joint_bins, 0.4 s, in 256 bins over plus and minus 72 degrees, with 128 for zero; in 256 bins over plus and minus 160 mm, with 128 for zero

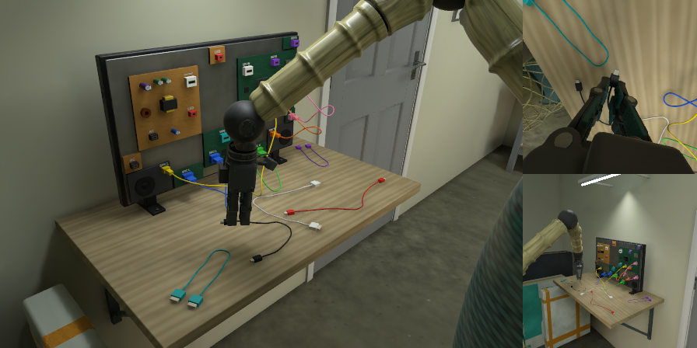R joints 133 2 46 101 -45 -49 2, 675 141 82, 5 5 -100, 89 -46 2, 12. Torso joints 551. Camera 14 575 589, 71 -54 -45, -60 -80 1

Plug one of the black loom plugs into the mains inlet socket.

128 111 123 99 145 119 166 0 128
